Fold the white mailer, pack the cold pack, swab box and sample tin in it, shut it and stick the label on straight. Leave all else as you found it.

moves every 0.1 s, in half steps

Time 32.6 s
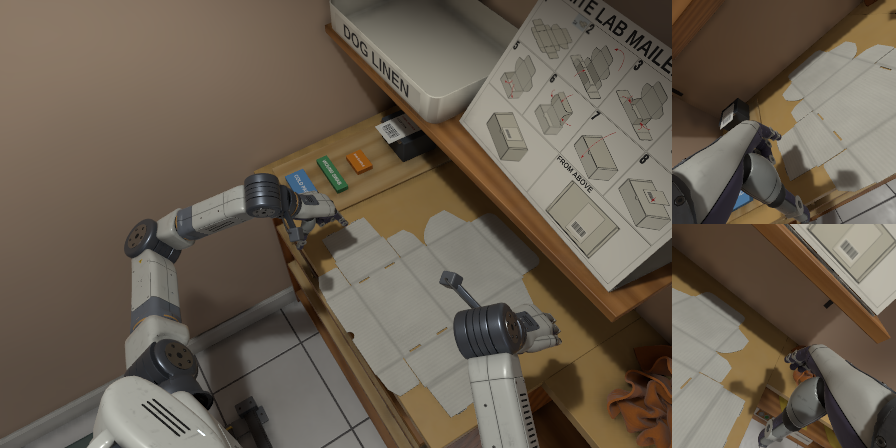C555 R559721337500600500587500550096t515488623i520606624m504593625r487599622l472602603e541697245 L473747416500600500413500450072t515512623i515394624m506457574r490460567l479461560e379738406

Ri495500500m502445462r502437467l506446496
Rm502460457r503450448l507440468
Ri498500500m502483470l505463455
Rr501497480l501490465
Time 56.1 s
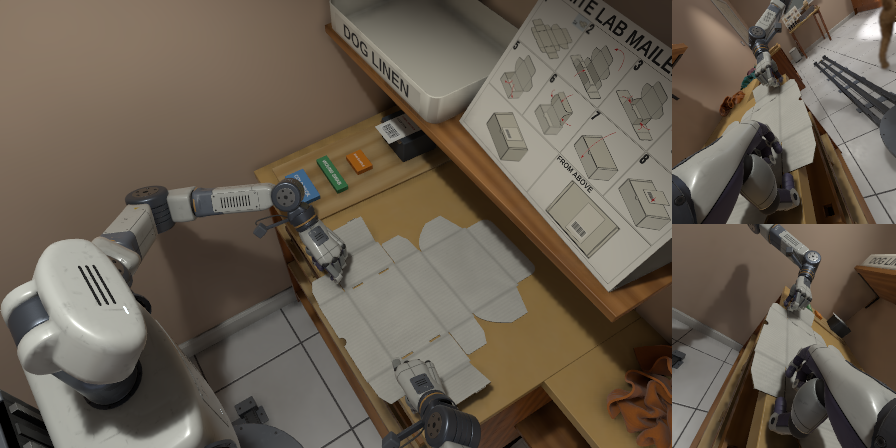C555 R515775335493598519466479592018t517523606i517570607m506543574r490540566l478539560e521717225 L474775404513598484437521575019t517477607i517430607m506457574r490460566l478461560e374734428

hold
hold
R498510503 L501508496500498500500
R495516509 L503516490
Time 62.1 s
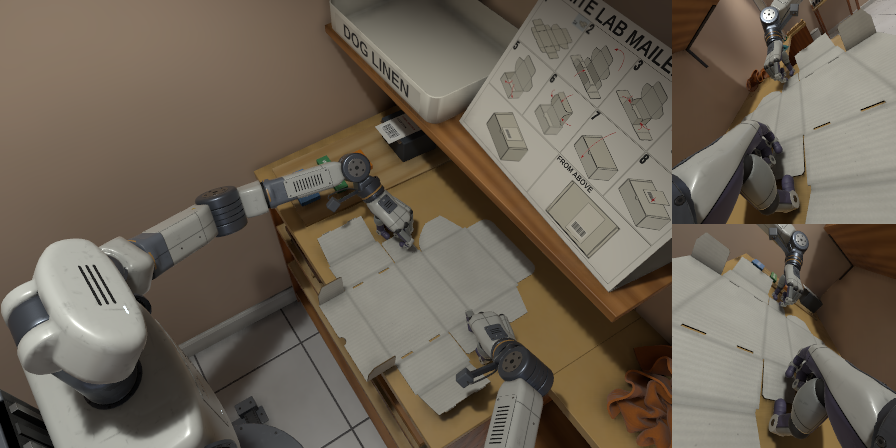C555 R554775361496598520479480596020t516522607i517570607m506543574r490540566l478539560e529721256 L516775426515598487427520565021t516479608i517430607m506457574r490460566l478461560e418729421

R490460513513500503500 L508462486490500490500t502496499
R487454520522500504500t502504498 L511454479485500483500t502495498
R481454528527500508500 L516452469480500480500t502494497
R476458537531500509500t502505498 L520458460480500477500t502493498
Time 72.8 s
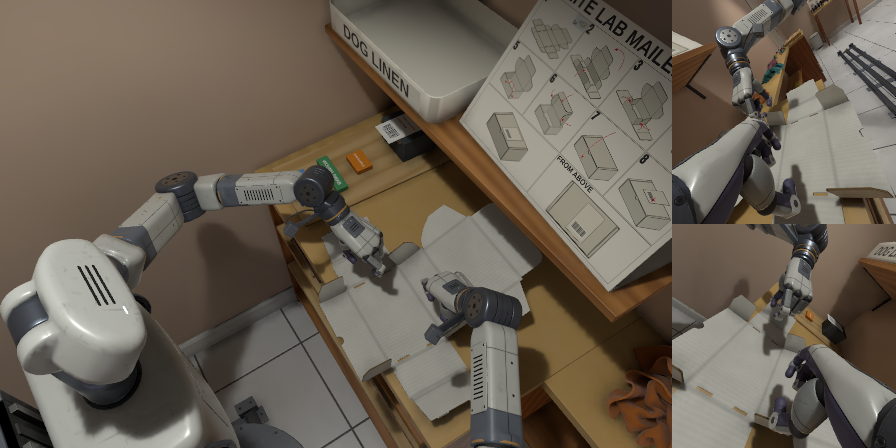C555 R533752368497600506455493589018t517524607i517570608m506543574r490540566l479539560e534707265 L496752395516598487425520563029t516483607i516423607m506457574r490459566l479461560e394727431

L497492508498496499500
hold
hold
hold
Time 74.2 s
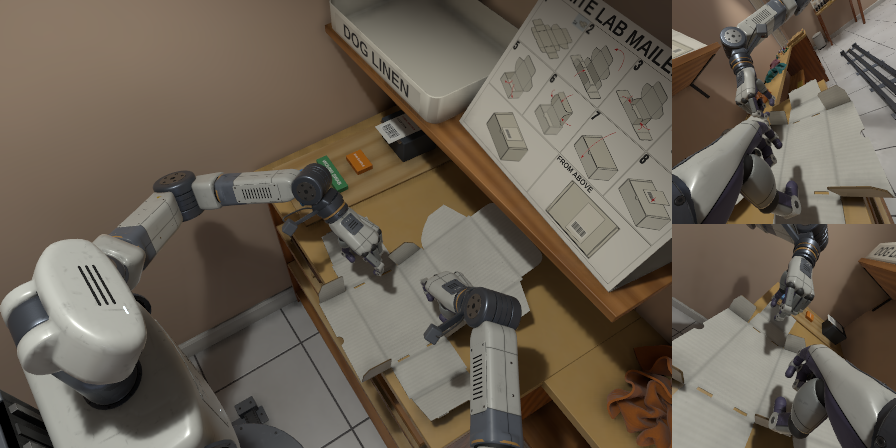C555 R533752368497600506455493589018t517524607i517570608m506543574r490540566l479539560e534706265 L496751396516598487425520562038t517488615i516414619m505457587r491462572l479462562e393726431

Lt498525512i504478510m498450545r497458554l497480545
Lt500519505i505488504m499441530r496440543l492445541
Lt500510500m500457509r499448517l492438517
Lt499504499i501498500m500481500l496462499
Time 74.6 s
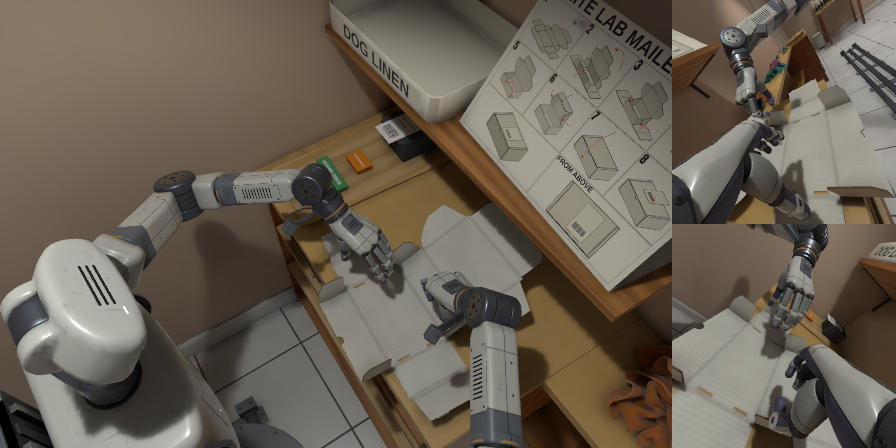C555 R533752368497600506455493589018t517524607i517570608m506543574r490540566l479539560e534706265 L496751396516598487425520562096t517511624i521398625m504397626r487403624l472406607e393726431

Lm500494499r501486498l500482494
Li500497499
R496502499 L500498497498496499500t500499500i500503501r500500499l500498499
R483504499498502499500 L499492489493484492500t500490503i500508503m500503501l500501501
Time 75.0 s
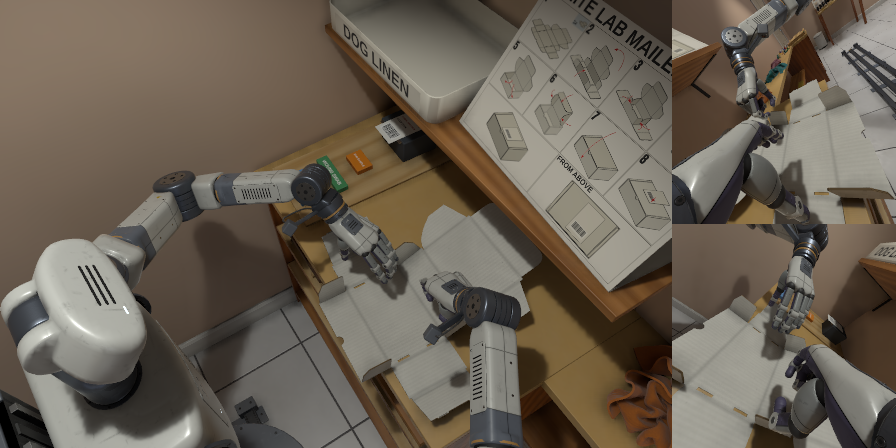C555 R532752368497600506456493589018t517524607i517570608m506543574r490540566l479539560e534707265 L496751395517598487424521561096t515511623i521397625m504394625r488396622l472397603e393726431

R470508500497504498500 L497486480493472487500t500494501i500506501m500505500r500504499l500502501
R462510501497504498500 L495486476492464484500t500496501i500503500r500504500
R462514501497504498500 L494486475493462482500t500497500i500499499m500504500r500505500l500505503
R463518499496504499500 L491492475492462484500i500496498m500504500r500505500
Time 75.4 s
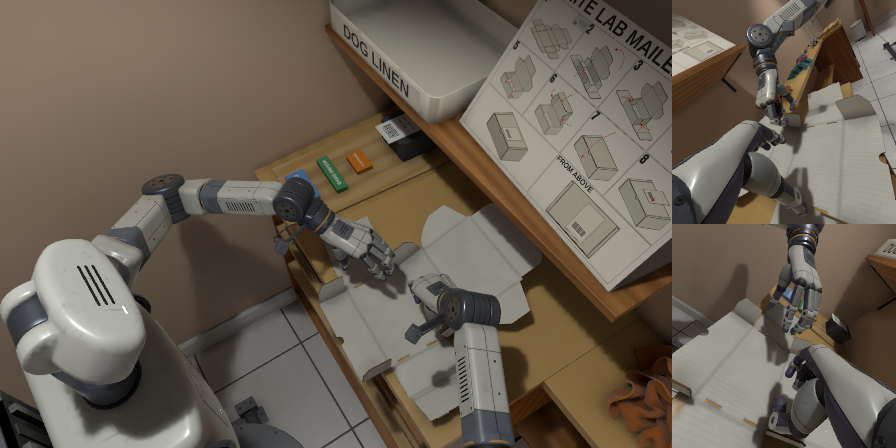C555 R525754368499600504458496591018t517524607i517570608m506543574r490540566l479539560e534706264 L496748391530595488415533540088t515505625i521405627m504399626r488402622l472401605e386728431

R464520500496504499500 L490496474494462485500i500502498m500505500r500505500l500505503
R466522502496502499500e500498503 L490502474495462486500m500504500r500504500l500502501
R469524501497502498500e500498503 L488506473497460485500t500500499i501495499m500504500r500504500l501503501
R473528499 L487510475498460486500t500498500i501489499m500505500l500502501
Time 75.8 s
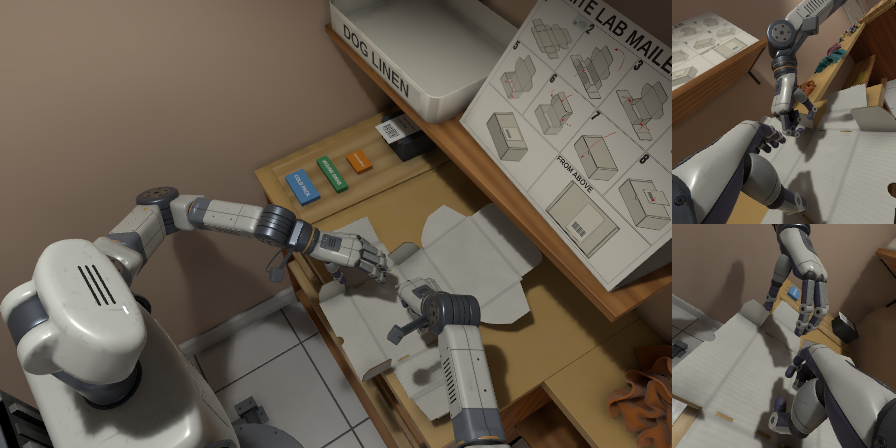C555 R519758368500600501460499591018t517524607i517570608m506543574r490540566l479539560e534706265 L494749386542591494411542517084t515503625i521402626m504405626r488407622l473407608e380735428

R474532498498502499500 L487514475500460487500t500497500m500505500r500504500l500503501
R477534497497502500500 L487516477501460488500t500497500i500497499m500505500
R480534500 L485516476501458488500t500497500m500505500r500504500l500502501
R484536498498502499500 L483518477501458488500t500497500
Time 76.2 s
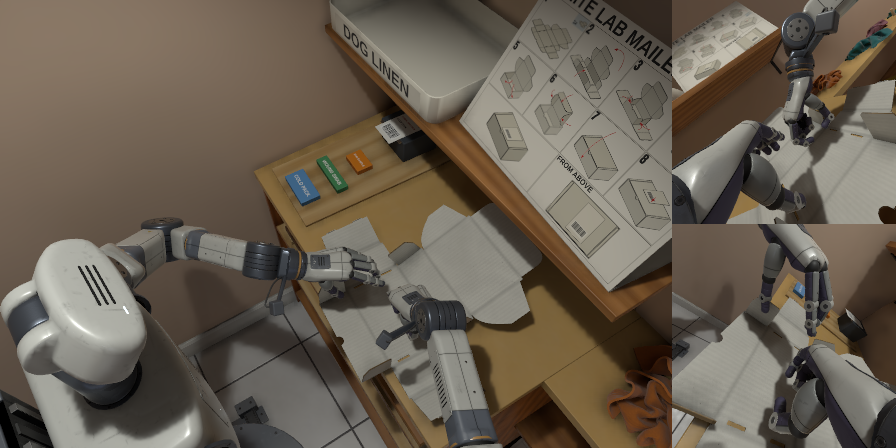C555 R515765368500600500461500592018t517524607i517570608m506543574r490540566l479539560e533709265 L491751382549587506413549493079t515499625i521398626m504412626r488411622l472409609e379749417

R486540499 L480518474501460486500m500504500r500503500l500503501
R490538497 L475522473503460487500t500498500
R491538498 L465530470504462485500t500495500m500501500r500499500l500503500
R494538498 L446544469506464482500t500493500i500503501m500502500r500497500l500497499
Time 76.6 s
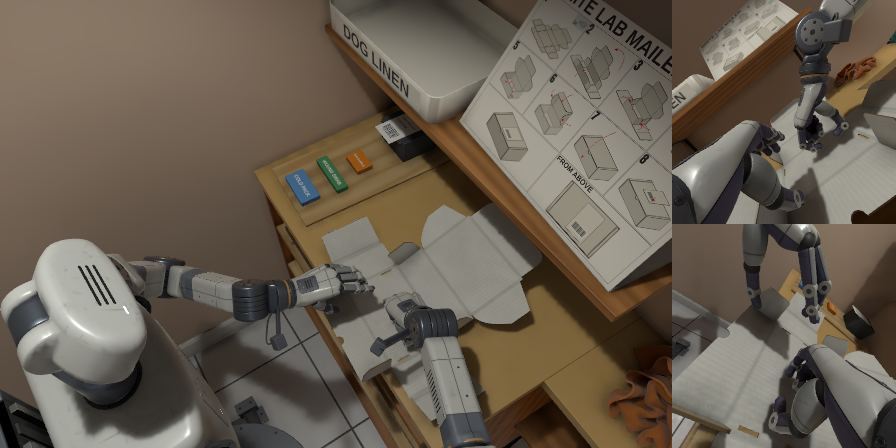C555 R513772367500600500461500592018t517524607i517570608m506543574r490540566l479539560e533712266 L486756377554582520423557471073t516495625i521398626m504414626r488412622l472413609e376763401

R494538498 L435560470507472480500t499496500i500504500m500505500r500505500l500504500e407536414
R497530498e498508503 L445580480507482485500t499498500i500509500r500505500e407512441
R498524499 L472594494505492491500t500498500i500508499r500505500l500506500e430500466
R502518501 L510584513505496494500i500509499r500503500e472498484
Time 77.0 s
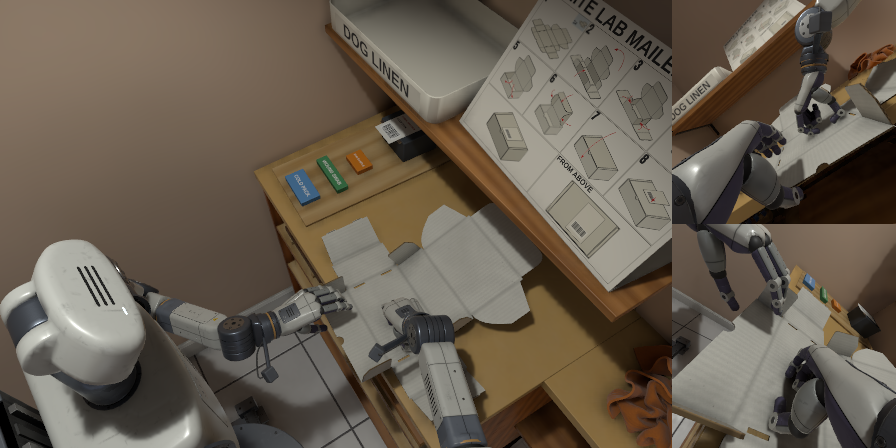C555 R512777367501600500461500592018t517524607i517570607m506543574r490540566l479539560e532714266 L477771374558576529432565465062t515491625i521409626m504419626r488417622l472417609e359768387

R503518500 L533558520504500495500i500510500
R501518498 L529528515502500497500t500498500i500505500
L514512508t500497500i500505500
L503502502t500501500i500500499m500501500
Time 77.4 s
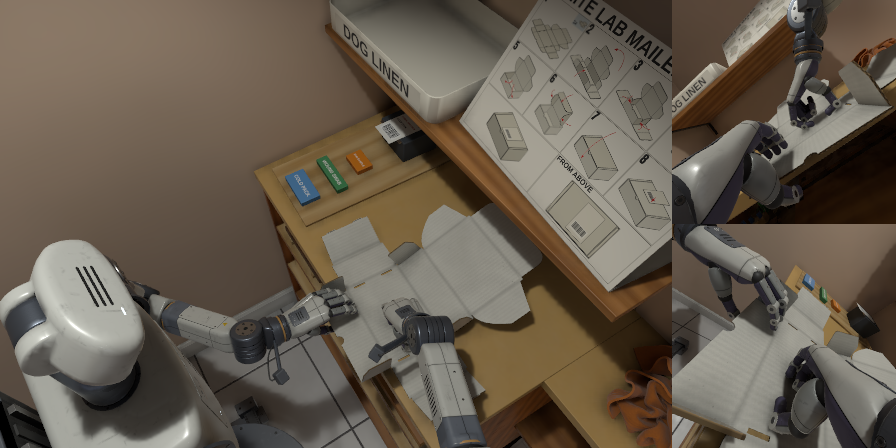C555 R512778367501600500461500592018t517524606i517570606m506543574r490540566l479539560e532715266 L482777376560574530434567466055t515488625i521417625m504419626r488419622l472418609e360768387

Lt500492499i500505500m500503499
Lt500499500i500501500m500501500
Ri499501502 Lt500488499i500507500m500503500
Lt500502500i500501500m500499500
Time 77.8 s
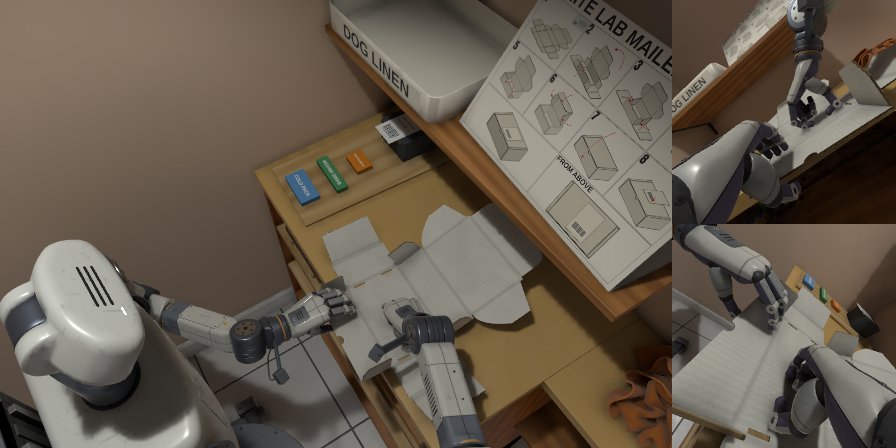C555 R512778367501600500461500592017t517524606i517570606m506543574r490540566l479539560e532715266 L482776376560574530434567466045t515481624i521422625m504422625r488419622l472418609e360768387

Ri499502503 L503502502i500499500
Rt499499502 Lm500498500
hold
hold
L503490502
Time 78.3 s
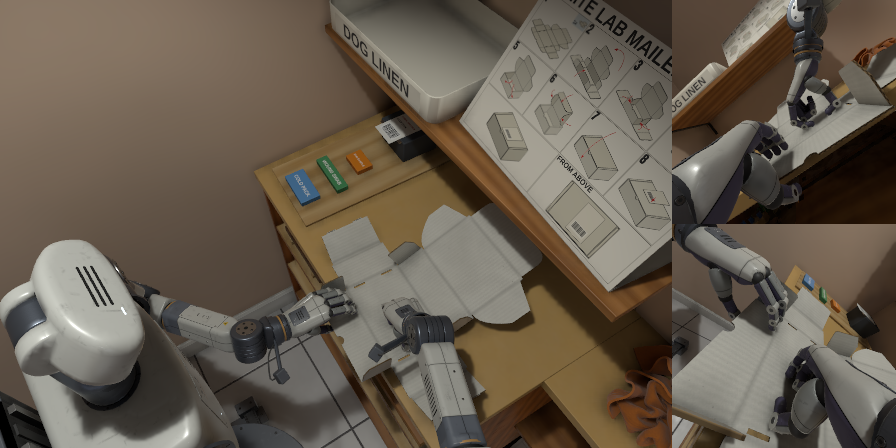C555 R512778367501600501461500592017t517524606i517569607m506543574r490540566l479539560e532715266 L482776377560574530434567466052t515486624i521420625m504420625r488419622l472418609e360768387

Ri499503503 L505480504t500503500i500498500m500497500r500498500l500497500
L508470506
L510468507499500504500t500505500i500495500m500495500r500496500l500495500
L517464511494500511500
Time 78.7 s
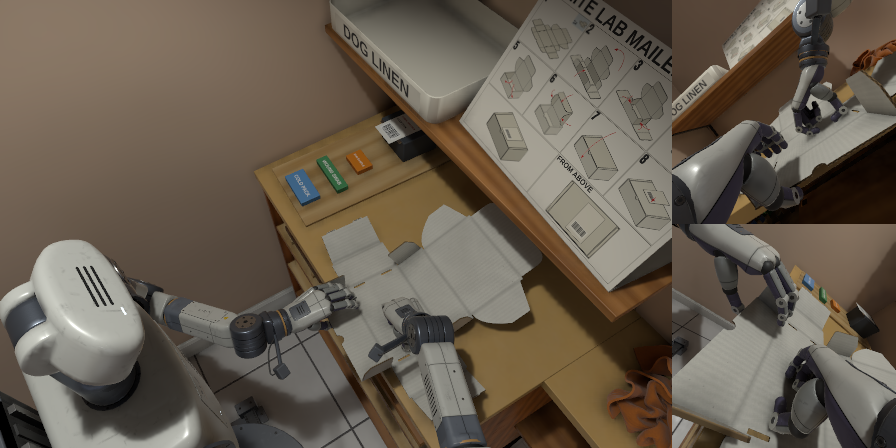C555 R512778367501600501461500592017t517524606i517569607m506543574r490540566l479539560e532715266 L483771377558576530432565466061t515492624i521416625m504416625r488416622l472413609e362768388

Ri499504504 L523462513490498520500t500504500i500495500m500495500r500495500l500496500
L531462516488498526500t500502500l501498500
Rt499498501 L535466517484500531500t500502500i500495500m500495500r500495500l501497499e592496531
L538472519483502532500
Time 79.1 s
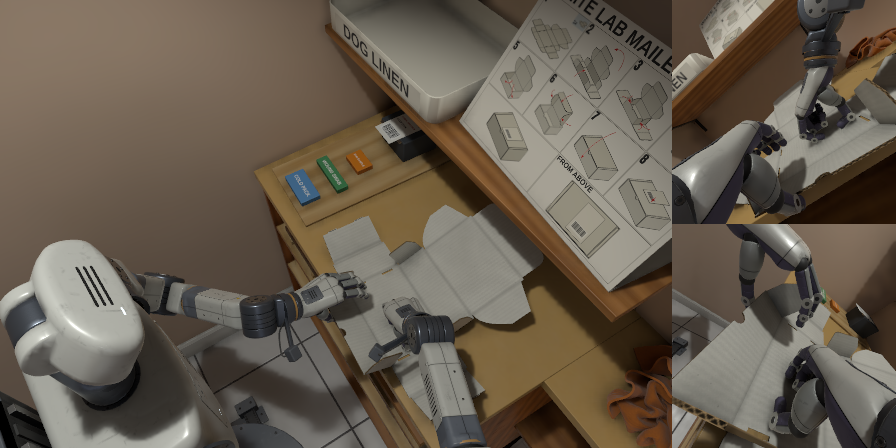C555 R512777368501600501462499592017t517524607i517569607m506543574r490540566l479539560e532715266 L487765380544587523423550460076t514501624i521410625m504410625r488410622l473409609e375768392

L541478522484500533500t501499501i500495500m500495500r500495500l500496498
L543488520483500535500
Ri499504503 L544498521482500537500t501496501
L543508520481500538500t502492501
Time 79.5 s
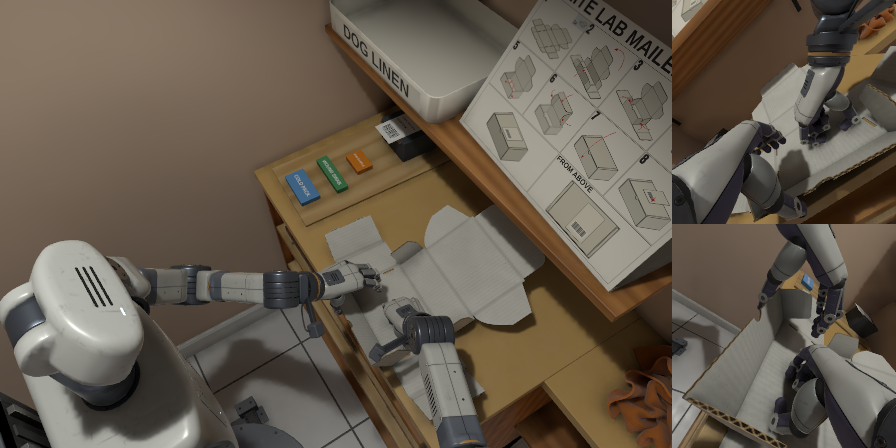C555 R513777368501600501462499592018t516523607i517570608m506543574r490540566l479539560e532715266 L493763383523597512414526457085t514507623i521407625m504407625r488406622l473409608e393765396

Rt500499501i499504503 L540516520481498538500t502490502
Rt501499501 L534522518481498538500t503489502
L528524516481498538500
L517524511482500537500t502489501e555476504
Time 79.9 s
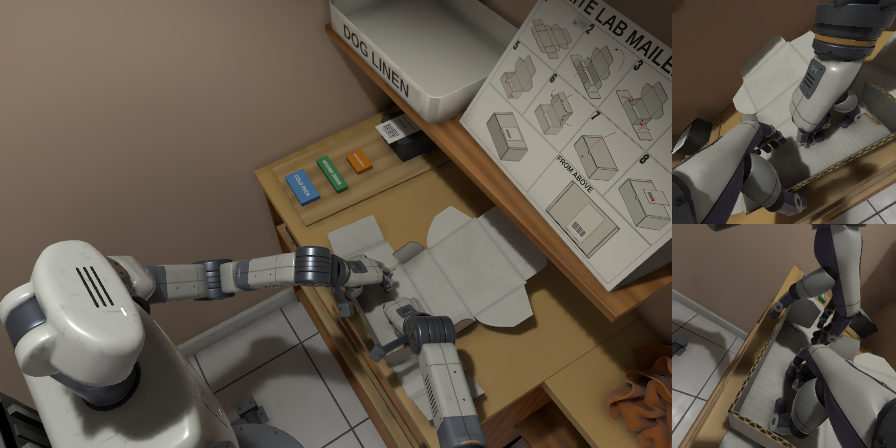C555 R513777367501600501462499592018t516523607i517570608m506543574r490540566l479539560e532715266 L498766385498600499411498455080t516501624i521407625m504407625r488406622l473409608e408761396

Rt502499501i499505504 L511522506484500533500t501491501e545470514
Ri499505503 L505520504484500531500e535466524
L502520501485498529500e528466526
Rt502499500 L499520502489498524500e520472523
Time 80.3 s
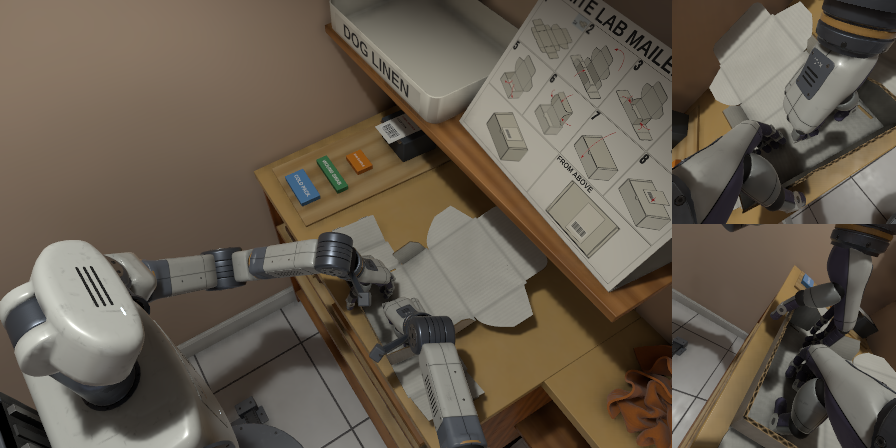C555 R513777367501600501461499592018t516523607i517570607m506543574r490540566l479539560e532715266 L497768384478597489413476457076t516498625i521407625m504407625r488406622l473409608e415755400

L499520502491498518500t500496501e513482515
L500520503494500511500e507492508
R498512496t502500501 L502520504497500508500t500497500
R502476501497498500500
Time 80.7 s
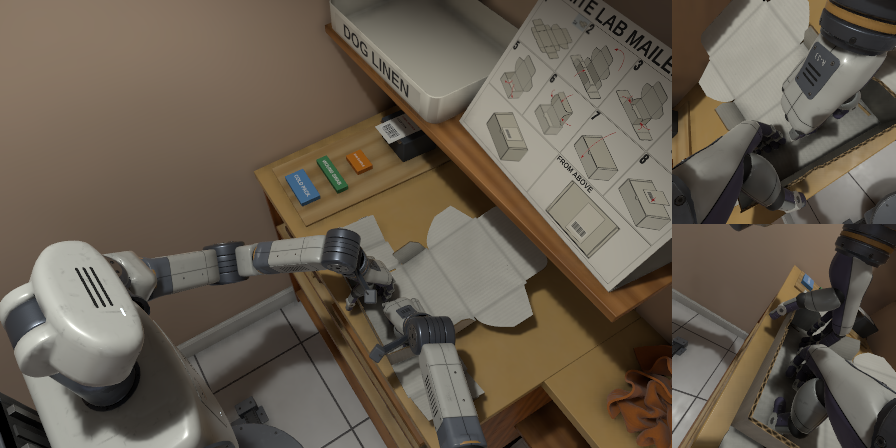C555 R513777367500600501461500592019t518523607i517571608m506543574r490540566l479539560e532715266 L497769384473595486415470458076t516498625i521407625m504407625r488406622l473409608e418752402

R507434508500498503500t501500501i499504504 L500518503499498504500t499497500
R515398514504498505500t499500500i500500501
R520394510504500508500i501496498 Lt499497501
R524412508503502520500t499501499i501496497e506470499 Lt499498501i500498500
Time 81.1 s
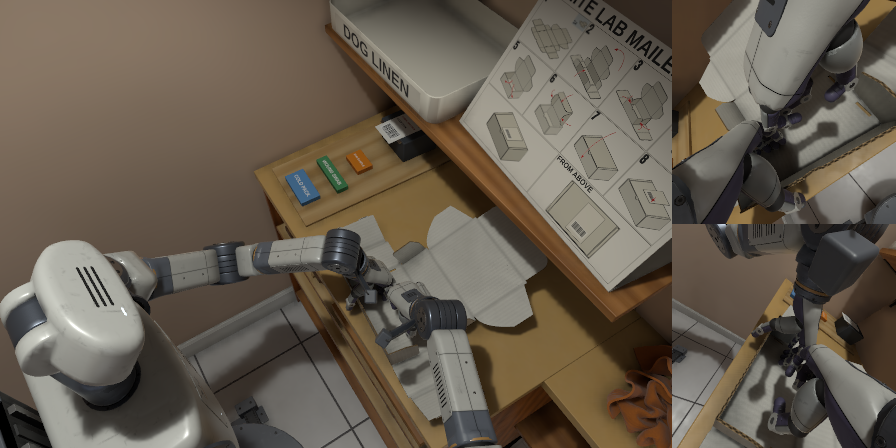C555 R515759369497600503461496592020t518523607i517572609m506543574r490540566l479539560e533709265 L497769384474596486415470457077t515499625i521408625m504407625r488406622l473409608e418753402

R528438506501506531500 Li500498500
R529466505499508537500 Lm500499500
R528482504500510540500 Li500498500
R525492504500510540500
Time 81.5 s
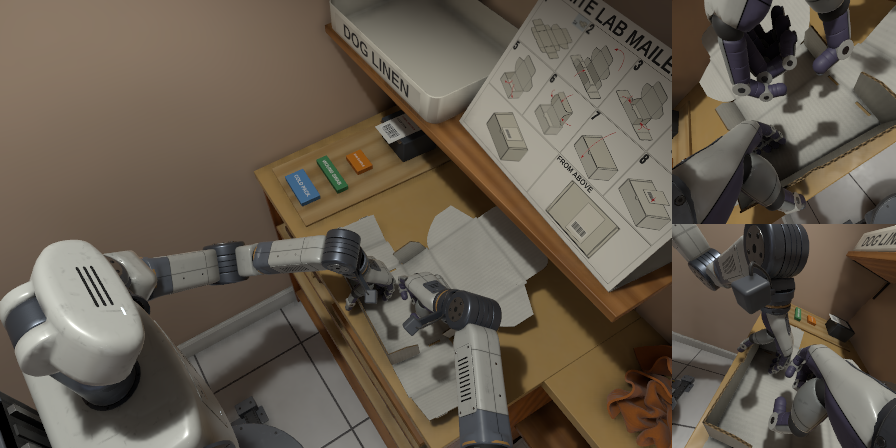C555 R519752369472596504468487594018t517524606i517570608m506543574r490540566l479539560e533709265 L497769384474596486415470457078t515500625i521407625m504407625r488406622l473409608e417752402

R525494504498510539500 Lt500497500
R523494503498510539500
R523494503499510537500 Lm500499501
R523496503499510537500
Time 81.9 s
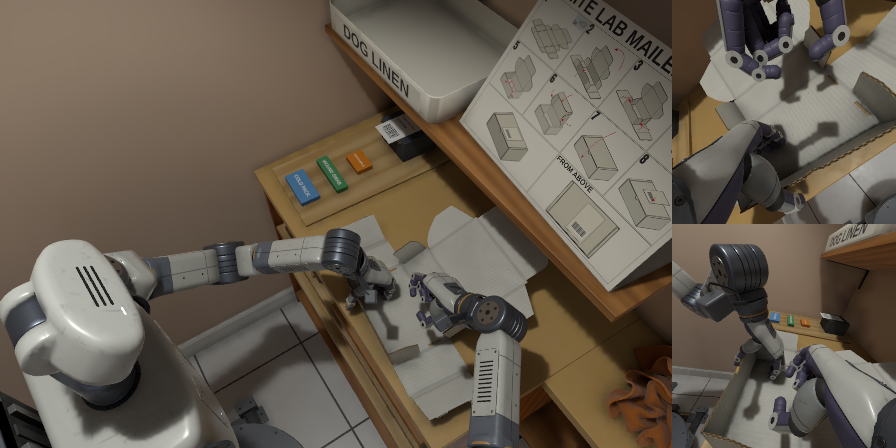C555 R522750370450586506478481596018t517524606i517570608m506543574r490540566l479539560e532714266 L497769384474596486414471457078t515499624i521407625m504406625r488406622l473409608e417752402

R523494503499510537500
R523494503498510539500
R522496501498510539500
R522496501498508539500e495516514 Lt500498500
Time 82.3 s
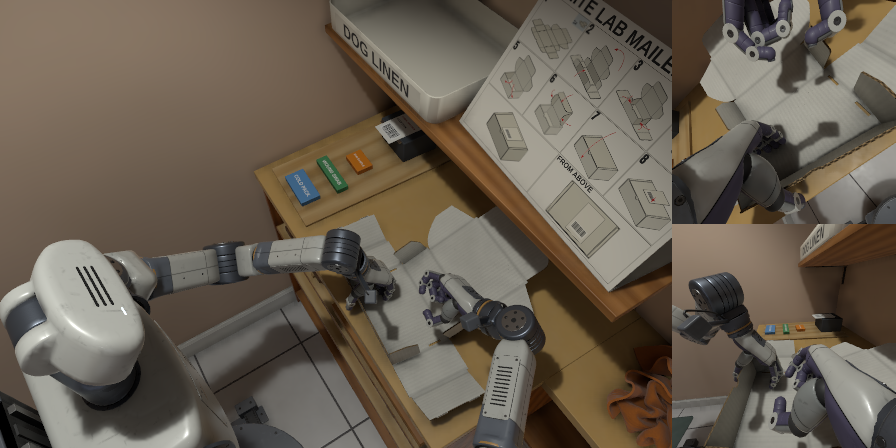C555 R525748370430571509490478597018t517524606i517570608m506543574r490540566l479539560e531718269 L497769384474596487414471457078t515499624i521407626m504406625r488406622l473408608e417752402

R522496501498508539500 Lm500500501
R523496503498510539500
R520496503498510539500 Li501498500
R520496503499510537500e485534513
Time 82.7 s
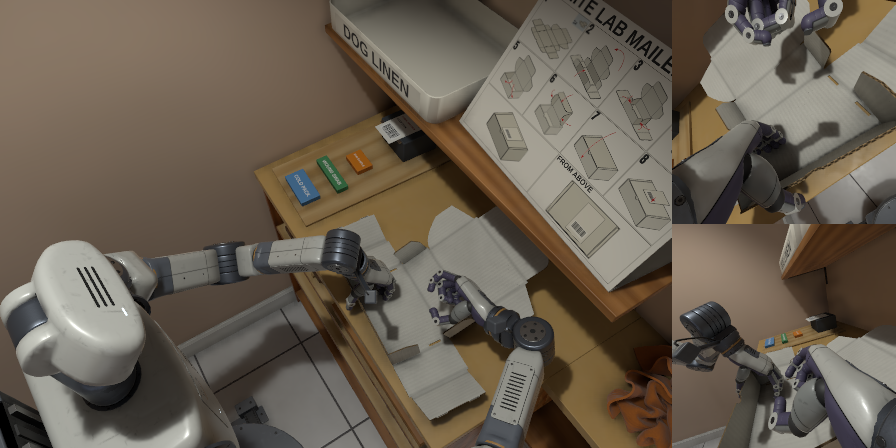C555 R528746370415551513502478598018t517524606i517570608m506543574r490540566l479539560e529722271 L497769384474596487414471457078t515499624i521407626m504406625r488406622l473408608e418753402

R519496502499510537500e482540514
R522496501498510539500e479542517 Lt500499500m499500500
R520496500499510537500e483536515
R514498501499506524500e487524510 Lt500499501i500499499
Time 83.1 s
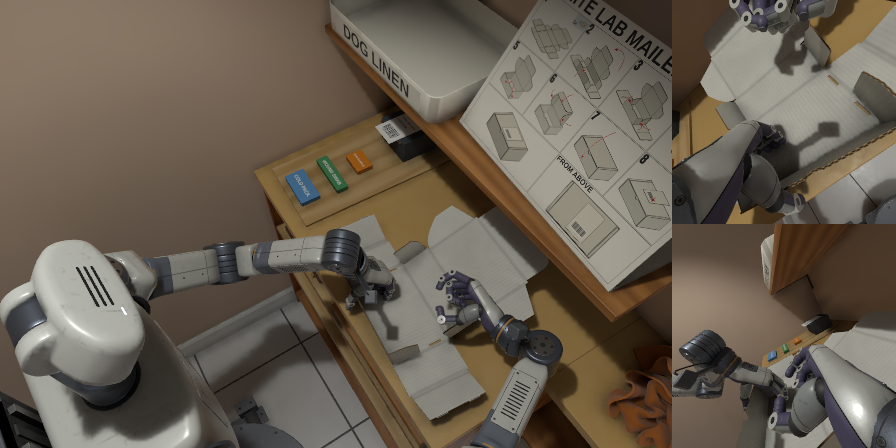C555 R531744370406529519513481597018t517524606i517570608m506543574r490540566l479539560e526729274 L497769384474596487414471457078t515500624i521407626m504406625r488406622l473408608e417752402

hold
R503502502
Lm500501501
hold
Lt501496500
Lt501495500
R503502502 Li500500501
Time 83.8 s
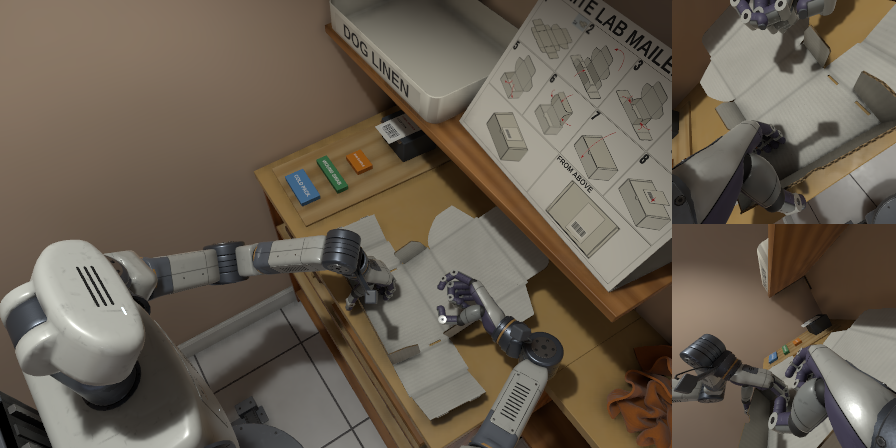C555 R532744370406527519514481597018t517524606i517570608m506543574r490540566l479539560e525731275 L497769384474596487414471457079t515500624i521406625m504406625r488406622l473408608e417752402

Lt500496501l499497499
hold
Lm500501501
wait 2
Rt503502501i500503502m500500502 Lt500497500
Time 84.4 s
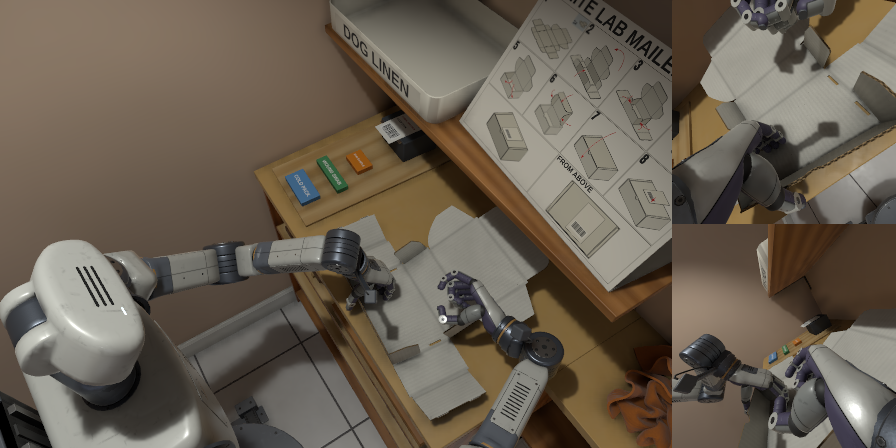C555 R532744371406527519514481597018t517524606i517570608m506543574r490540566l479539560e525730275 L497769384474596487414471457078t515499625i521406626m504406625r488406622l472405607e417752402

Rt524514503i499520508m499503518r500499505l500500501
Rt543533496i501541507m497528545r498509534l499500516
Rt544550482i505557494m497579543r493551553l492522540
Rt523558470i508545486m499598512r493595530l483565535 Lt500499501m500501501
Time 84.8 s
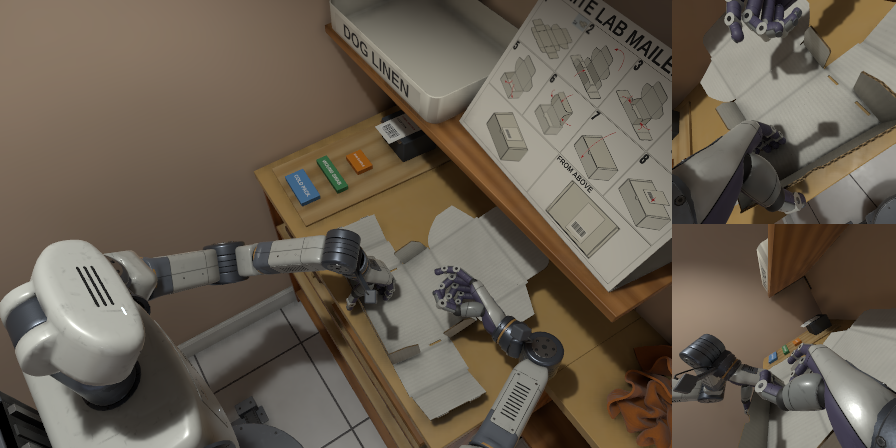C555 R532744371406527519514481597025t561554604i518613616m503574622r488551604l478541580e525730275 L497769384474596487414471457077t515499624i521406626m504406625r488406622l472405607e417752402

Rt495550470i508525486m501579481r494587500l481580507
Rt486530481i505509492r499549482l486556486
Rt489512493i503507494l497523484 Lt500497500i500500499
Rt495503499m500503497r500509492l501507493
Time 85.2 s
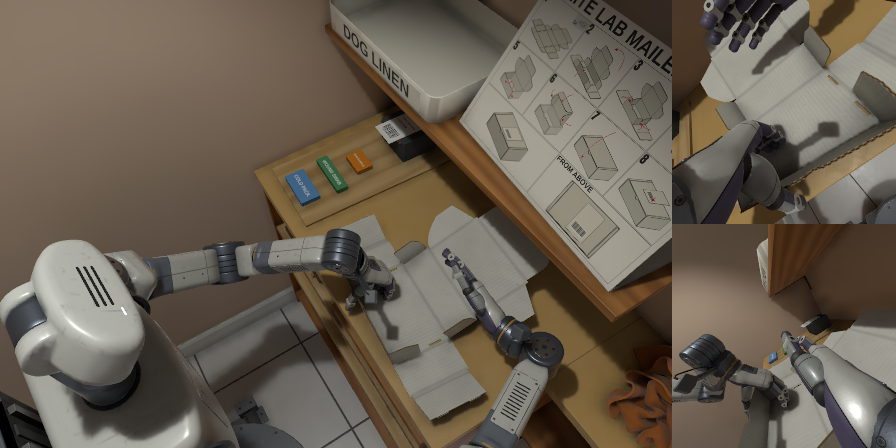C555 R532744371406527519514481597029t558603574i526640600m504652603r482639604l459619588e525730275 L497769384474596487414471457079t515501625i521406625m504406625r488406622l472405607e417752402

R500524500499502504500t497501501i501503497r500506493 Lt500497500i500501500m500501500r500505500l500504502
R495562496496508512500t498501500e478542496 Lt500494501i500503501m500502500
R485578491498508506500r500500499e471552482
R473560486504504488500t501500499r500499500e480540467 Lt500496501i500502501m500501500
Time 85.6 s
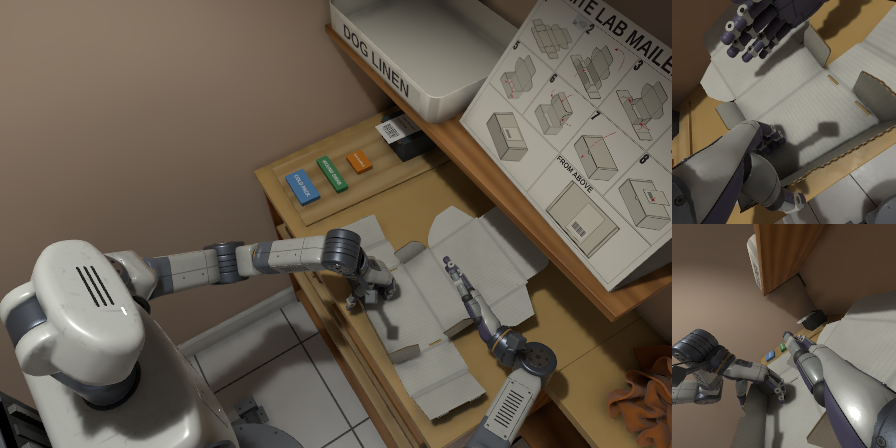C555 R530752370405523522518483597030t556604575i527643597m504653602r483642601l460623585e522737274 L497769384474596487414471457076t515498625i521407625m504408625r488411622l472409609e417752402

R468530486510498470500t499500500r500503496e493516457 Lt500499500i500501500
R471518485512496464500t501500500 Lt500501500m500499500
R471518485512496464500t499500500 Lt500498500
R471520485511496466500t500501500 Lt500498500
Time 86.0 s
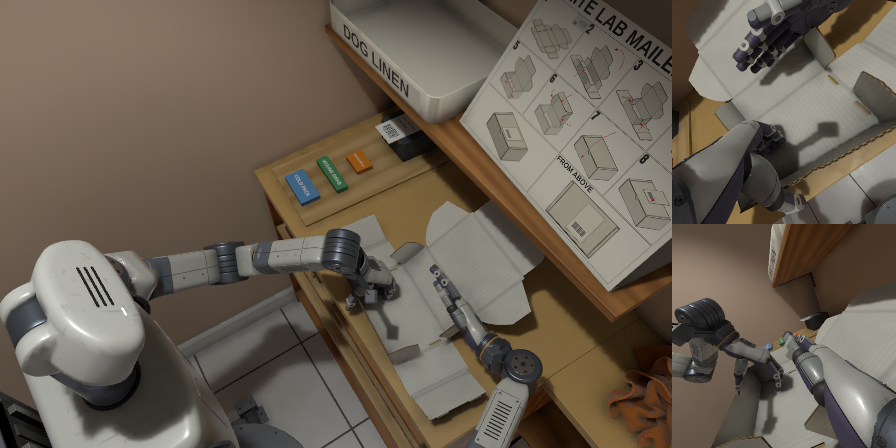C555 R525757367412542523511472595030t556604574i527643597m504653602r483642601l460623585e521739267 L497769384474596486414471457078t515500625i521406625m504408625r488411622l472409609e417753402

R471522485511496466500 Lt500499500
R473524486511496466500 Li500500501
R473526486511496466500t501500500r500499500 Lt500500501m500499500
R475528486511496466500t501500500r500503496
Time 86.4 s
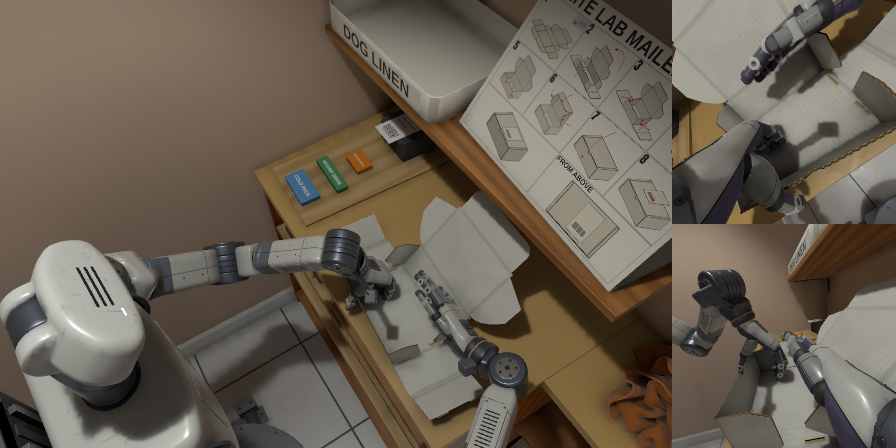C555 R520761364424560525501463593029t556604574i527643597m504653602r483641602l460623585e520740260 L497769384474596486414471457080t515501624i521406626m504407625r488411622l472409609e417753402

R475530486511498466500e494502462 Lt500498501i500501500
R479532489511498466500t499500500r499505494e494500462 Lt500492501i500503500m500501500
R479534489511498466500t500499500 Lt500487501i500505500m500503500
R480536490510498465500t499500500
